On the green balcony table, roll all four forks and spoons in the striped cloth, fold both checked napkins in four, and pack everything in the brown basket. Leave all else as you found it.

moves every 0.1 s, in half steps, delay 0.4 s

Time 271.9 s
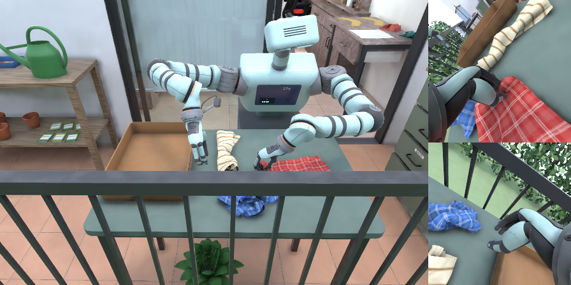C536 R493628411525597497487500401026t513520605i518559606m504559605e449593501 L544657427501600500600499499003t513465603i517450604m503449604e634622452

Lt500503501
hold
Lm500499500
Lt500503501
L505502501t500504501i500500501m500502500
L505502501501500502500t500498500i500501500m500501500
L505502501t501490497i500507498m501504499
L506502503t502480491i500514494m501507497
L505502501498500501500t503474486i499518492m501509496
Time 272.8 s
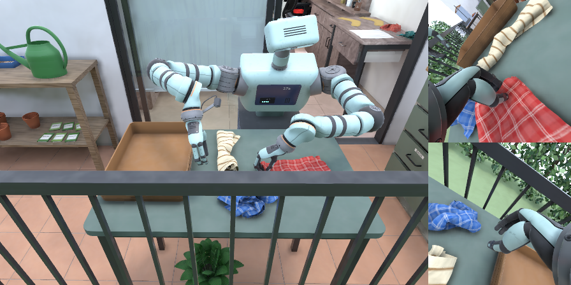C536 R493628411525597497487500401026t513520605i518559606m504559605e449593501 L544656427501600500600499499007t513468603i517450605m503448605e634622452

Li499517492
hold
Li496517492m500507497
Li499518491
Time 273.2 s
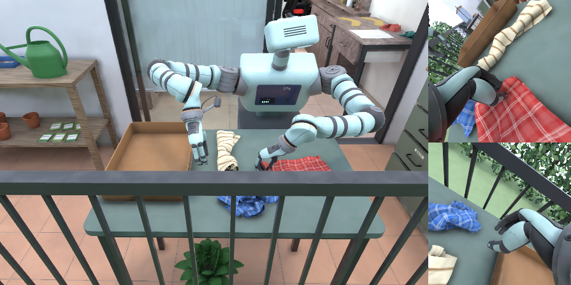C536 R493628411525597497487501401026t513520605i518559606m504559605e449593501 L545657427500600500600500499000t513463602i518452604m504452604e635622452

L502502503501500502500i499519491
L502500503t504478488m500507497
L504496502i496517492
L505492501
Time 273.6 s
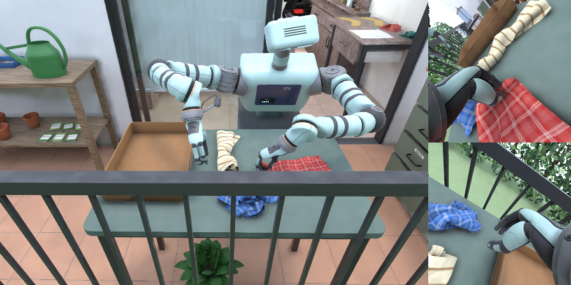C536 R493628411525597497487500401026t513520605i518559606m504559605e449593501 L545657427500600499600500499000t512461601i519452605m504453603e635622452

L505484501i498519491m500508497
L506478503
L508476502
L510476501m501509496
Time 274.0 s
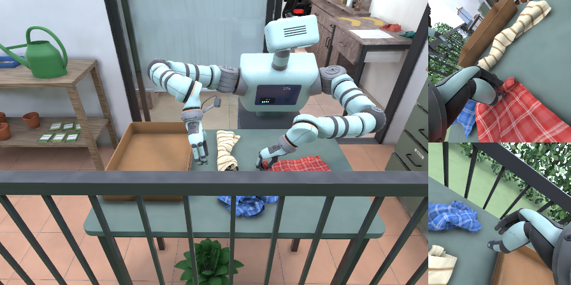C536 R493628411525597497487501401026t513520605i518559606m504559605e449593501 L545656427499600500600501499000t511460601i516452605m504452604e636622452

L511476503t504477487
L511476503i496519491
L508482502
hold
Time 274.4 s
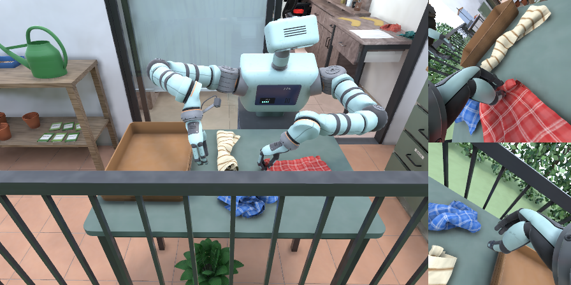C536 R493628411525597497487500401026t513520605i518559606m504559605e449593501 L547652427499600500600501499000t513461602i520452605m503453604e637620452

Li497520490
hold
L503496501
L510486501
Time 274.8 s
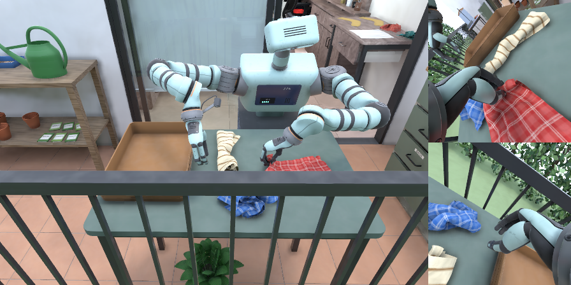C536 R493628411525597497487500401026t513520605i518559606m504559605e449593501 L548649427499600500600501499000t513460602i520452605m504453605e638618452

L517476502500500504500
L520472502500500507500
L520472502
L522474501500500504500
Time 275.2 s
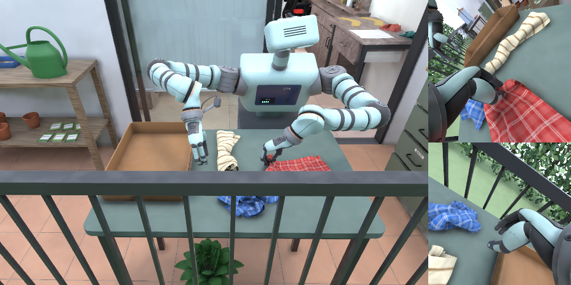C536 R493628411525597497487501401026t513520605i518559606m504559605e449593501 L548648427499600500600501499000t511460602i517452605m504453605e639618452

L523476500501500506500
L526478501501500509500
L529480502499500510500
L532480503500500512500
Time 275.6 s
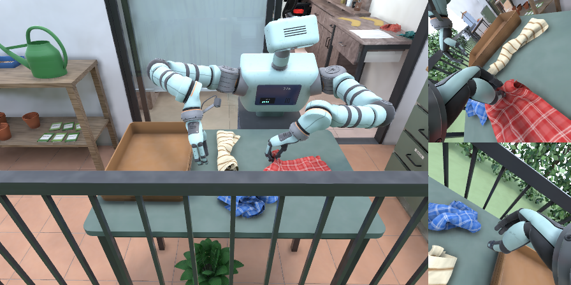C536 R493628411525597497487500401026t513520605i518559606m504559605e449593501 L552643427496600500600504499000t511460602i517452605m504453604e643616453

L532480503501500513500
L533484502500500512500
L531488501500500512500
L529492502500500512500
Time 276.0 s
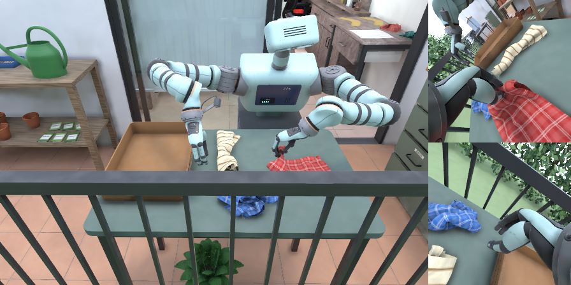C536 R493628411525597497487501401026t513520605i518559606m504559605e449593501 L558638427489599500599511499000t511460602i517452605m504453604e650617455

L529496502501500509500
L526496501501502509500
L526496501501500509500
L524496502501500509500
